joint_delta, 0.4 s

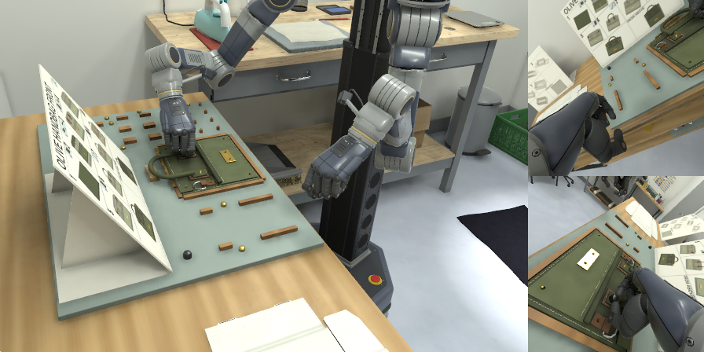R joints 43 39 -57 91 61 -85 -45, 480 -125 24, 0 -1 -100, 35 94 -1, 3, tips 18 35 106, 18 61 107, 6 45 70, -10 41 62, -22 41 56. L joints 40 15 -17 121 27 -102 -24, 418 271 75, 0 0 -100, -97 26 0, 10, tips 18 -29 107, 17 -65 108, 7 -43 74, -10 -40 66, -21 -39 60. Torso joints 553. Base. Camera 1077 736 640, -60 -58 -55, -72 70 4

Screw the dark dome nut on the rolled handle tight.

R500498499501499500500506t493497499i507505500m500500500r500500500l500500500 L500500500500500500500501t500500500i500500500m500500500r500500500l500500500 B500500500
